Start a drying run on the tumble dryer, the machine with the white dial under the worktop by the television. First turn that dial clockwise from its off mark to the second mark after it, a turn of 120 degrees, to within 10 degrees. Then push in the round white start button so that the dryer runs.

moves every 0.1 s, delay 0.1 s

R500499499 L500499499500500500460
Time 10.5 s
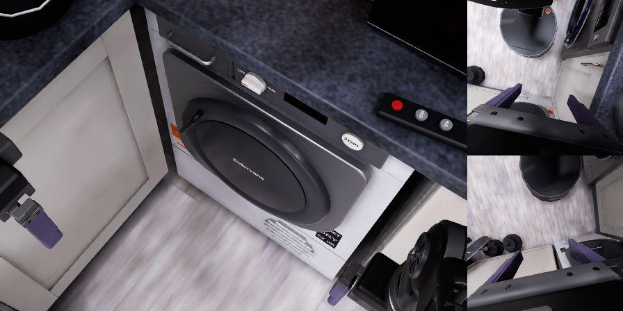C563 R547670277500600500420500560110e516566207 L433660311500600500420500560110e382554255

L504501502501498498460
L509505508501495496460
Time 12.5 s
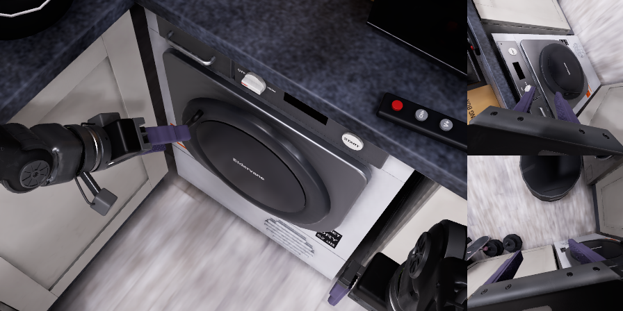C563 R547670277500600500420500560110e516566207 L480686353561563547428569501047e396573291

L520511521505490484500e518531524
L520511521505490484500
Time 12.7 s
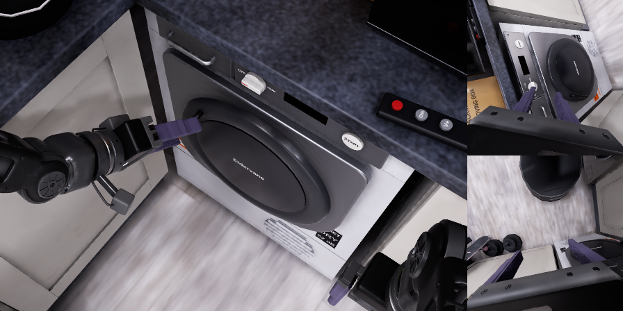C563 R547670277500600500420500560110e516566207 L486689359565552555439579498047e402582299

L520511521505491484500
L519510521504491484500
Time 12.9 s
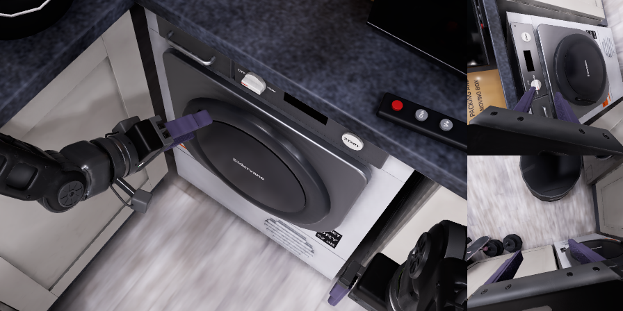C563 R547670277500600500420500560110e516567206 L490692364567542561449586496047e405591304

L519510521504491483500
L519510521504491483500
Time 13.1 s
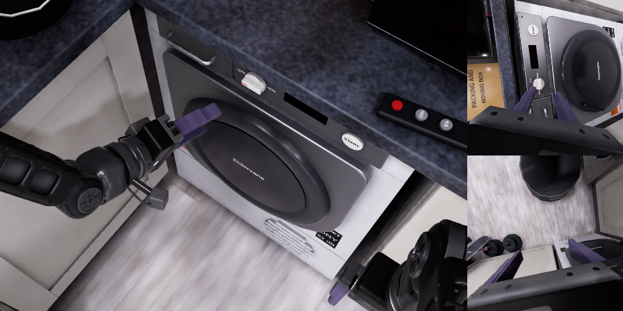C563 R547670277500600500420500559110e516566206 L495695369567532567461592495047e408600309

L516509518503492486500
L512506513502494489500
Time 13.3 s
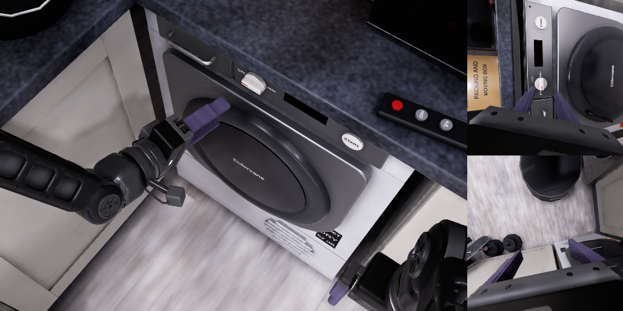C563 R547670277500600500420500559110e516566206 L498697373566524572471596495047e411609311

L507503507501497493500
L502501502501499497500
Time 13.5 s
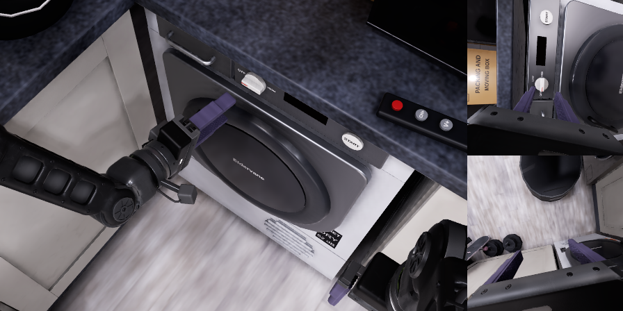C563 R547670277500600500420500559110e516566206 L500698375565519573477597495047e412614312

hold
hold
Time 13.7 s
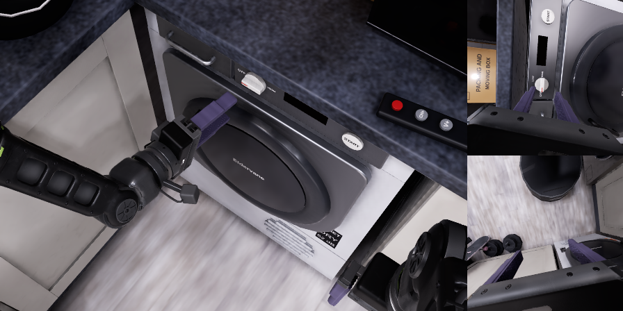C563 R547670277500600500420500560110e516566206 L500698375565518574478597495047e412614312

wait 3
L500498499
hold
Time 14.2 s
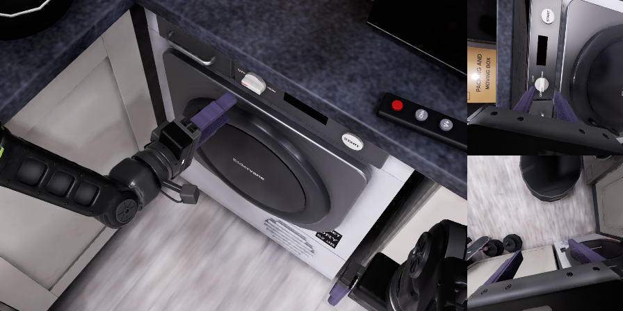C563 R547670277500600500420500560110e516567206 L500698375565518574478597495047e412614312

L500498499
hold
hold
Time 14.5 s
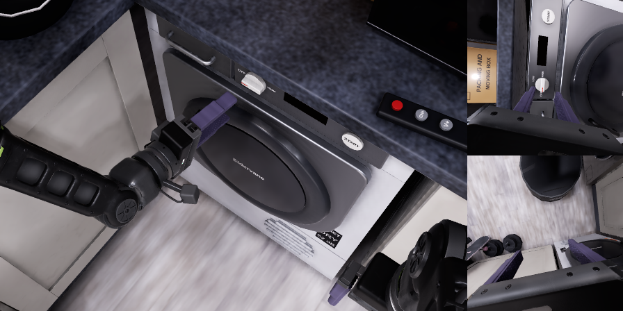C563 R547670277500600500420500560110e516567206 L500698375565518574478597495047e412614312

L508500507502497494481
L516500515503495488500
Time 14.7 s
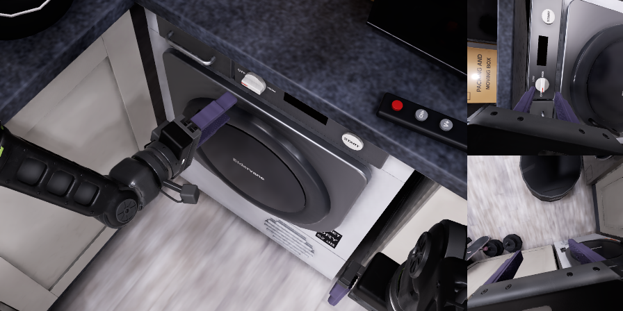C563 R547670277500600500420500559110e516567206 L501698376565517574479598496047e412614312

L519501517504494485500
L517501516504494486500
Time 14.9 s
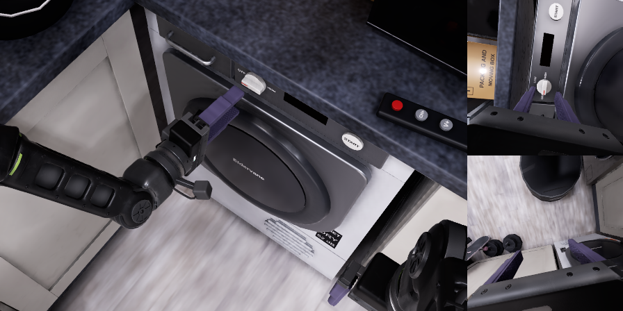C563 R547670277500600500420500560110e516567206 L506698381562506578492600498046e417625312

L514500514502496491500
L510499512
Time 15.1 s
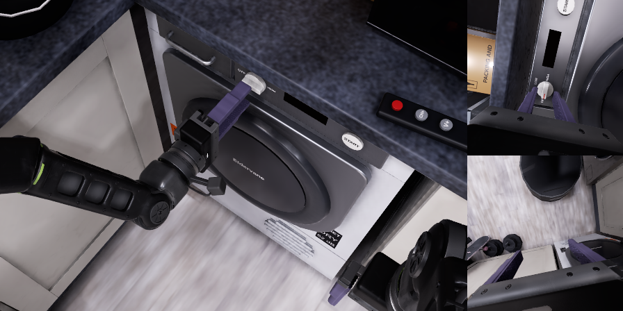C563 R547670277500600500420500559110e516567206 L509699383560501580499600499033e418630312

L507499508
L504498504
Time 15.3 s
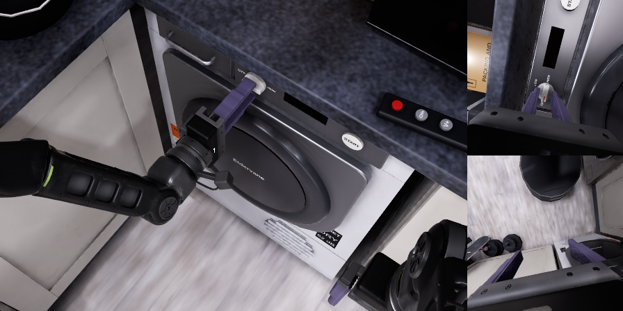C563 R547670277500600500420500559110e516566206 L511699386559500580500600500028e420633311

L502499502
hold
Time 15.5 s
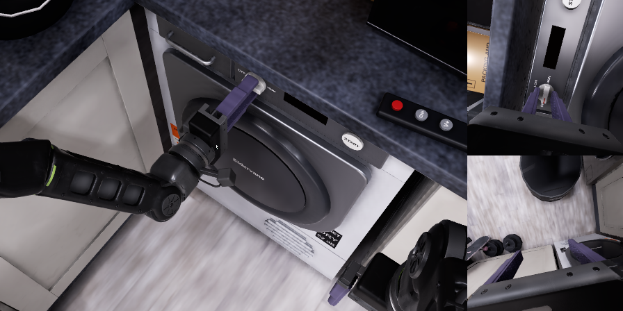C563 R547670277500600500420500559110e516566206 L512699387560500580500600499028e421633311

hold
L499499499501500500472
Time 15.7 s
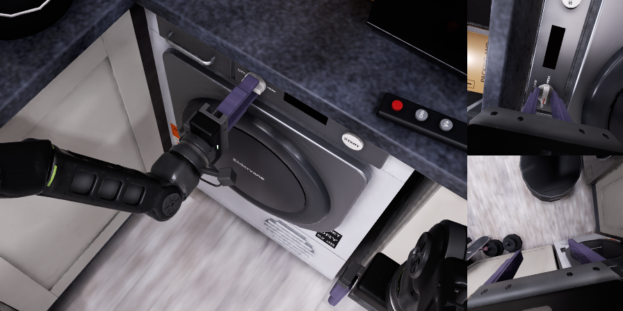C563 R547670277500600500420500560110e516566206 L512699387560500580500600499028e421633311

hold
L499499499500500500500
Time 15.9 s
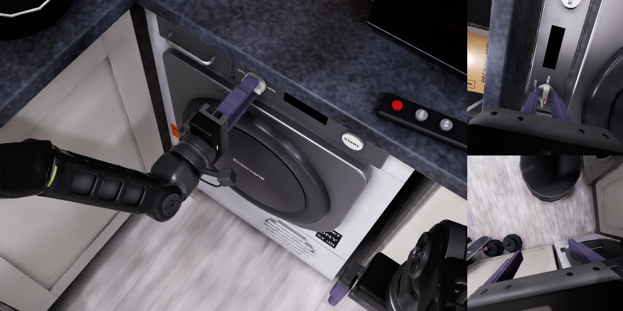C563 R547670277500600500420500560110e516566206 L512699387560500580500600500028e421634311

hold
hold
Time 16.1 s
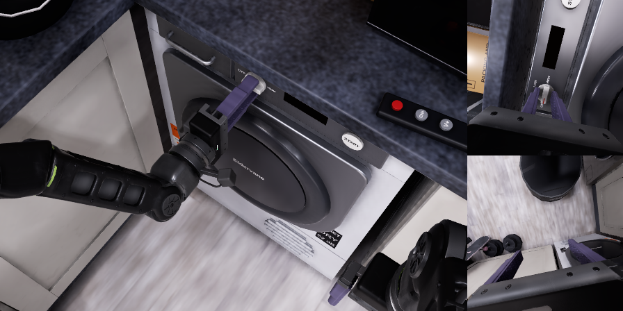C563 R547670277500600500420500560110e516566206 L512699387560500580500600500026e421634311

hold
hold
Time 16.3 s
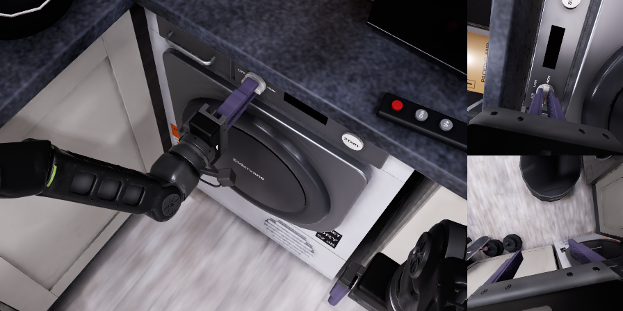C563 R547670277500600500420500560110e516566206 L512699387560500580500600500012e421634311

hold
L500498499501500501500
L500498499506500508500
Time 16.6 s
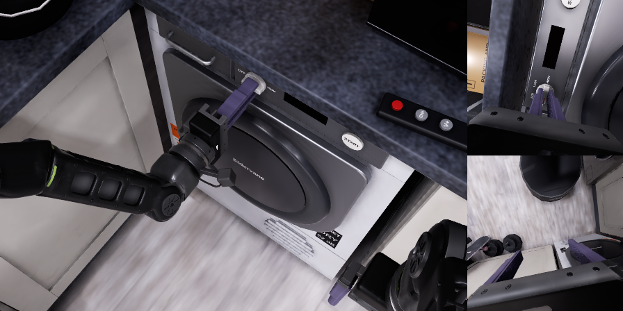C563 R547670277500600500420500560110e516566206 L512699387560500580500600500012e421634311

L500498499513500518500
L500498499521500529500
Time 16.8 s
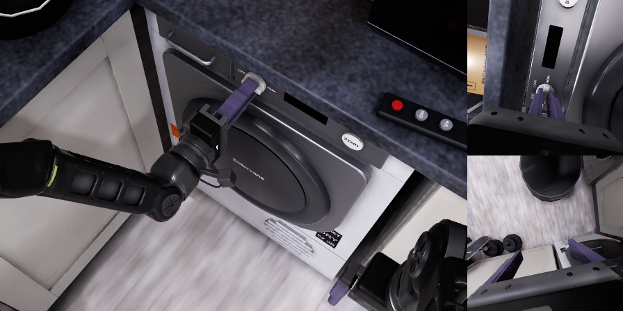C563 R547670277500600500420500559110e516566206 L512699387560500580492599506012e423632310

L500498499527500537500
L500498499529500540500
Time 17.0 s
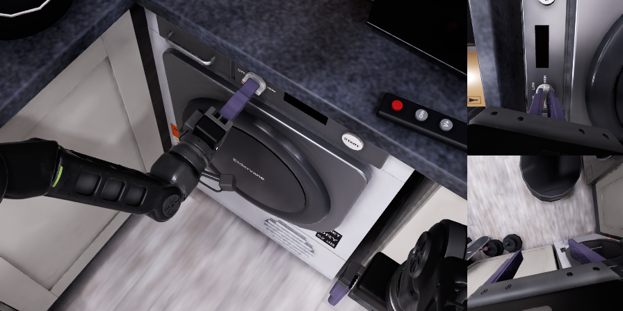C563 R547670277500600500420500560110e516566206 L512699387560500580475595519012e425631310

L500498499529500540500
L500498499529500540500
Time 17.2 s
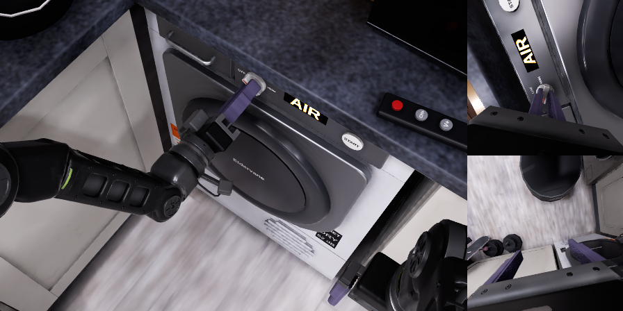C563 R547670277500600500420500560110e516566206 L512699387560500580448577538012e429629308

L500498499529500540500
L500498499530500540500
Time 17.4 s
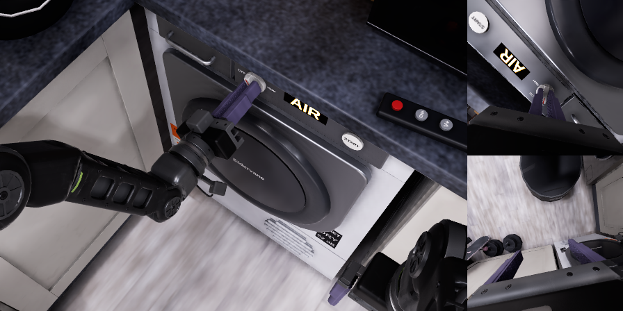C563 R547670277500600500420500559110e516566206 L512699387560500580426539555012e436627305

L500498499529500540500
L500498499525500534500
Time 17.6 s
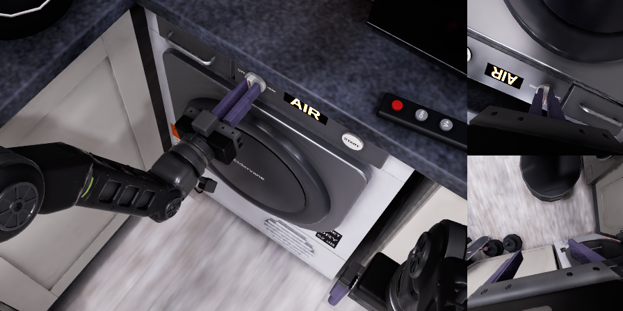C563 R547670277500600500420500560110e516566206 L512699387560500580420511559012e438626304

L500498499521500528500
L500498499516500522500
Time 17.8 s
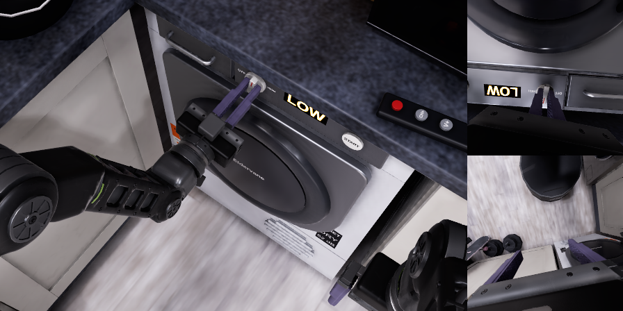C563 R547670277500600500420500560110e516566206 L512699387560500580423472557012e443625300

L500498499511500515515
L500498499506500508500
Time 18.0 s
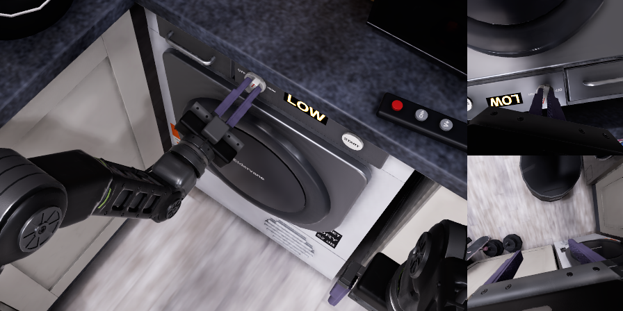C563 R547670277500600500420500560110e516566206 L512699387560500580427458554012e444625300

hold
hold
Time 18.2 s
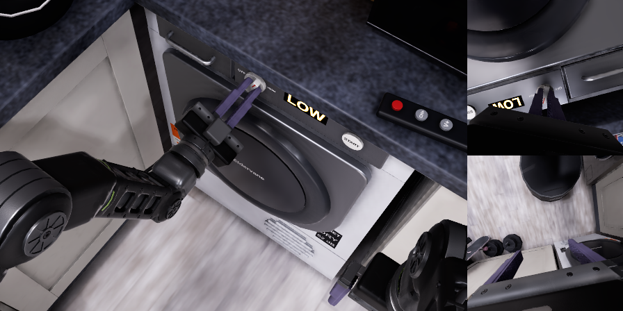C563 R547670277500600500420500560110e516566206 L512699387560500580430450552012e445625299

hold
hold
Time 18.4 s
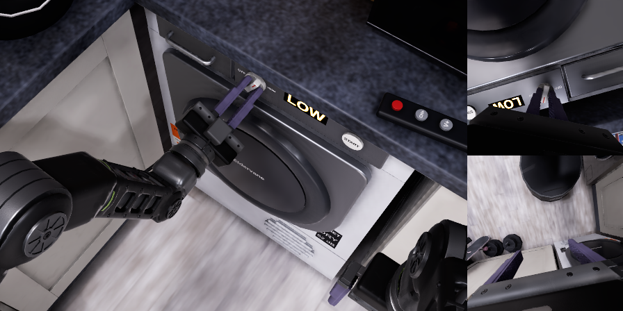C563 R547670277500600500420500560110e516566206 L512698387560500580430450552023e445625299

hold
hold
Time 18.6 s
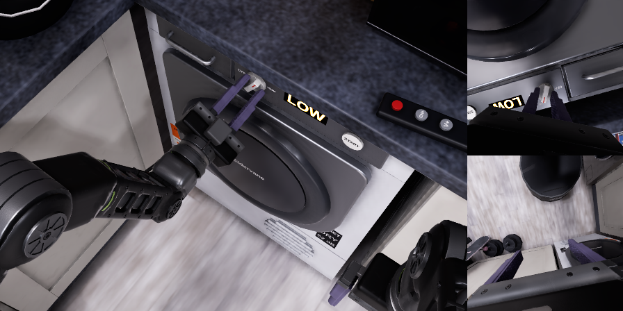C563 R547670277500600500420500560110e516566206 L512698387560500580430450552027e445625299

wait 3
L499500499
hold
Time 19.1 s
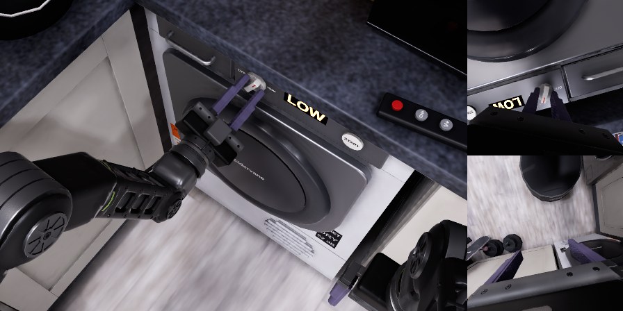C563 R547670277500600500420500560110e516566206 L512699387560500580430450552027e445625299

hold
L499499500
hold
L498499498
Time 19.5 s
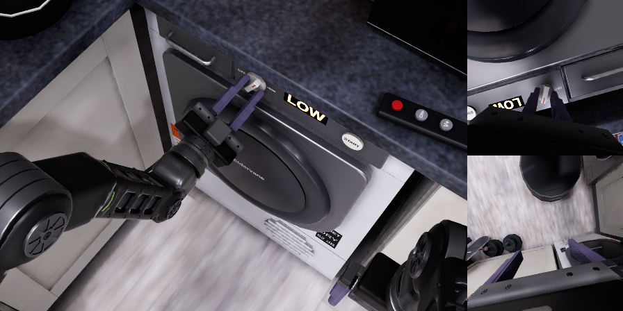C563 R547670277500600500420500560110e516566206 L512699387560500580430450552027e445625299

L493499490
L489498482e503492498
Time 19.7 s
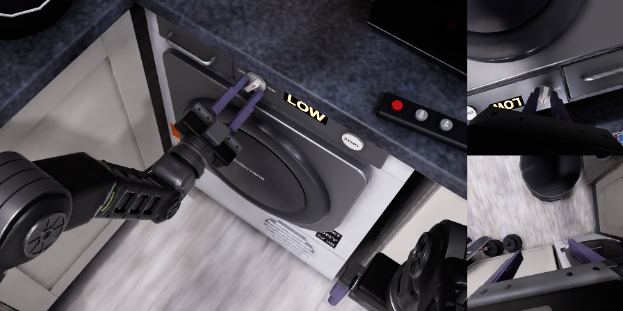C563 R547670277500600500420500560110e516566206 L510699385560500580430450552027e445624299

L494498479498501498500e505491496
L504500476495501496473e504491496
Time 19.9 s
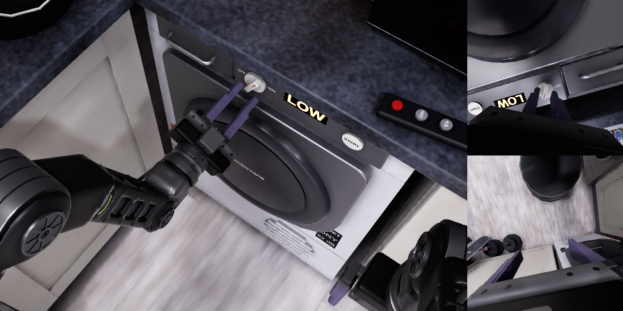C563 R547670277500600500420500559110e516566206 L509699382560500580430451552027e446623298

L518500470493501495500
L528499465492501494500
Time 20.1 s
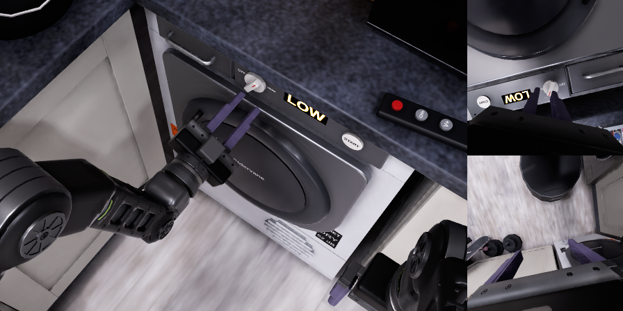C563 R547670277500600500420500560110e516566206 L512699374561503579429457556027e447619297

L534500465492501494500
L538500468493501495500
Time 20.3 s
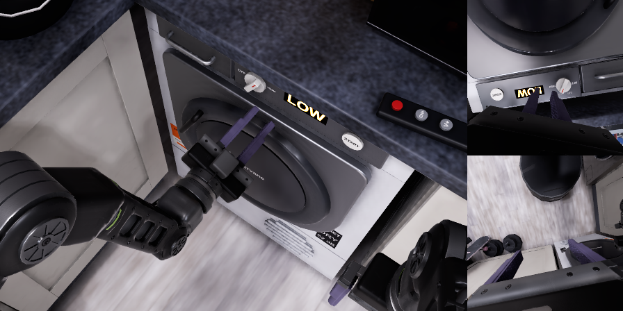C563 R547670277500600500420500560110e516566206 L518699368561504579428463558022e449618296

L541500471493502495500
L542500474493502495500
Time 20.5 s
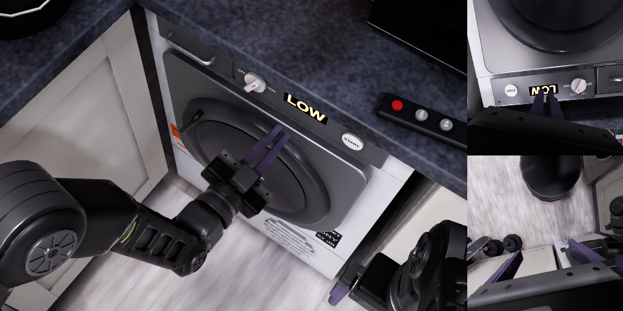C563 R547670277500600500420500560110e516566206 L526699361562506578427468561004e451618293

L544500478492501495500
L544500483491501494500
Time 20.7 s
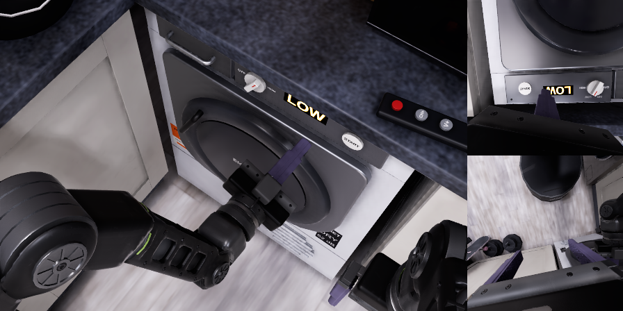C563 R547670277500600500420500559110e516566207 L536700356563508577427475563000e454619290

L535499492492502494500
L525500500494502496500
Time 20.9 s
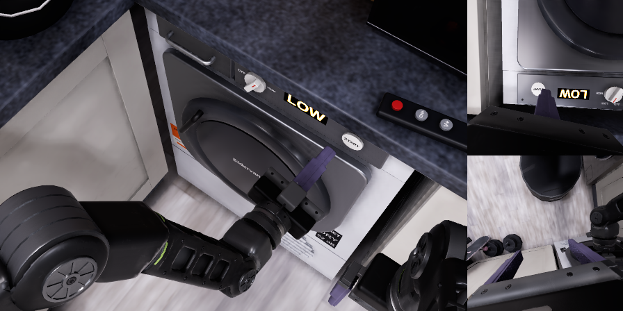C563 R547670277500600500420500560110e516566206 L546700353564511576426483565000e457621288

L516499507496501498500
L510499511
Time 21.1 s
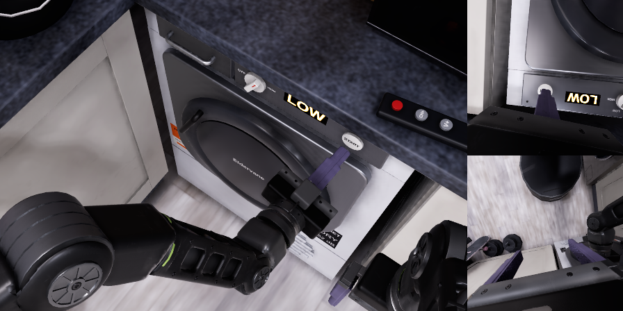C563 R547670277500600500420500559110e516566206 L551700354565512575426488566000e458624287

L507499511
L505499509
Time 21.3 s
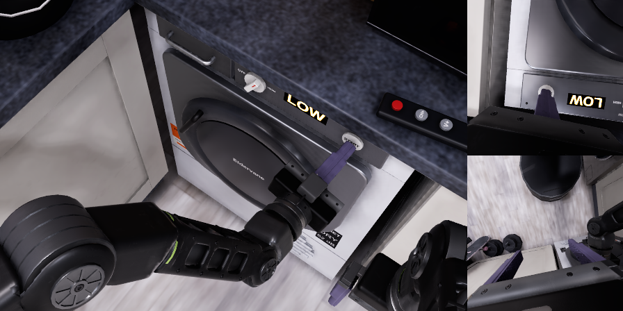C563 R547670277500600500420500560110e516566206 L553700356565513575426488566000e458625287

L503498506
L501498504
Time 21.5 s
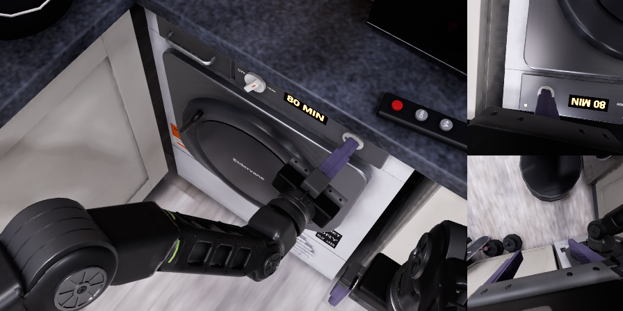C563 R547670277500600500420500560110e516566206 L554700358565513575426488567000e458627287

hold
R499500500
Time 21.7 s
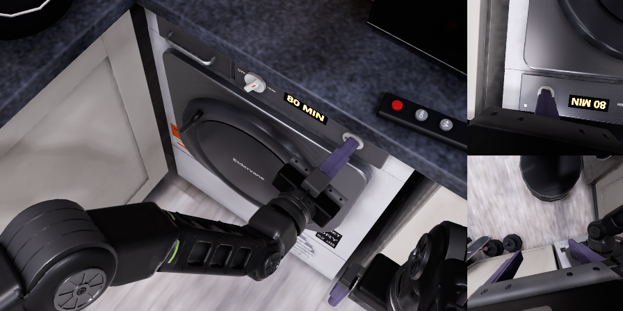C563 R547670277500600500420500560110e516566206 L554700358565513575426488567000e458627287

hold
hold
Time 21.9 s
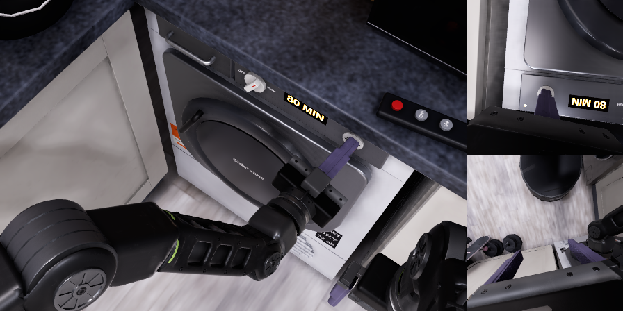C563 R547670277500600500420500560110e516566207 L554700358565513575426488567000e458627287

hold
L493498494
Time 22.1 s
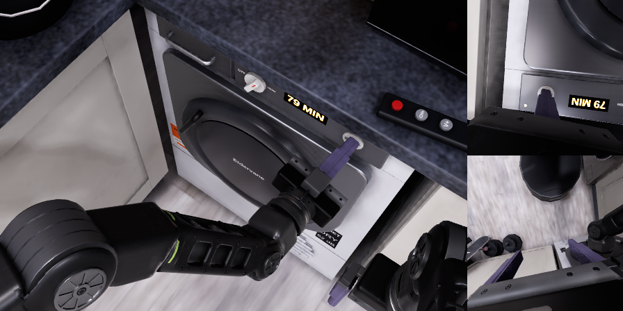C563 R547670277500600500420500560110e516566207 L554700358565513575426488567000e458627287

L485498483499500500540
L478496471495500503540
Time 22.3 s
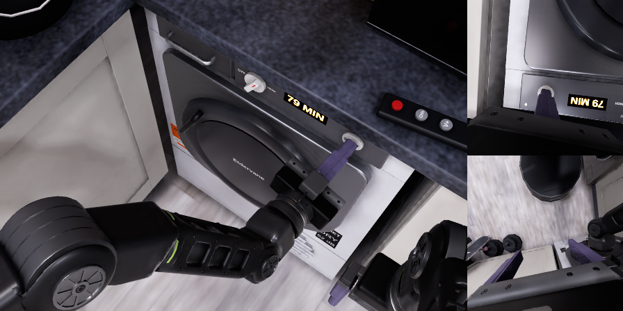C563 R547671277500600500420500560110e516566207 L552700356565513575426488567000e458626287

L473493463492500506540
L472486461490500508540
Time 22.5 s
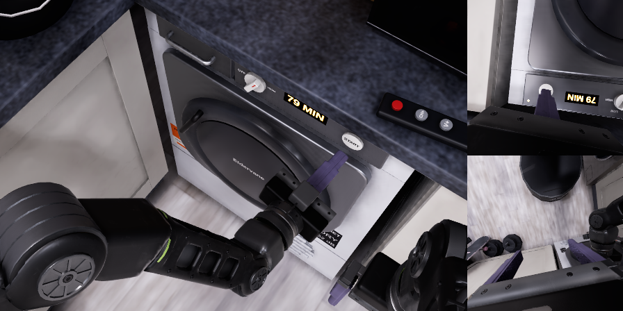C563 R547670277500600500420500559110e516566207 L546699347565521573427489568005e456614288

L474482465490500508540
L481483475493500505540
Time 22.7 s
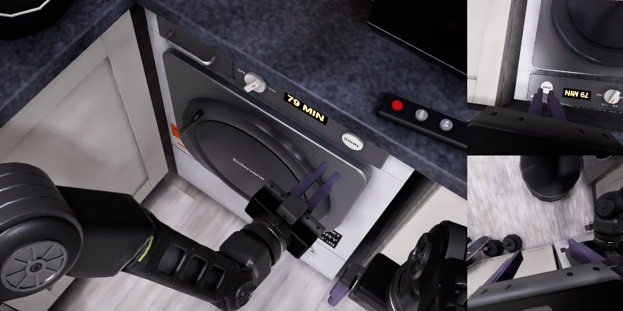C563 R547670277500600500420500560110e516566206 L540695339563530571428490568023e452602287

L489488484497500502540
L495494492500500500540
